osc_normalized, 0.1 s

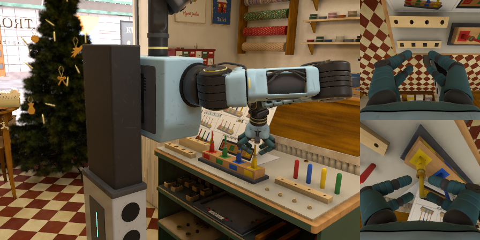R 418 -99 102, 24 20 -95, -64 77 0, 25, tips 19 -20 109, 19 21 109, -19 20 109, -19 -20 109. L 371 281 195, 0 -1 -100, 0 -100 1, 30, tips 18 23 131, 19 -23 131, -19 -23 131, -19 23 131. Base. Camera -482 -802 481, 60 77 -23, 79 -61 1

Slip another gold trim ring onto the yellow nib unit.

[-0.001, 0.000, 0.012, 0.000, 0.000, 0.000, 0.55, 0.000, 0.000, 0.000, 0.000, 0.000, 0.000, 0.000, 0.000, 0.000, 0.000, 0.000, 0.000, 0.000, 0.000, 0.000, 0.000, 0.000, 0.000, 0.46, 0.000, 0.000, 0.000, 0.000, 0.000, 0.000, 0.000, 0.000, 0.000, 0.000, 0.000, 0.000, 0.000, 0.000, 0.000]
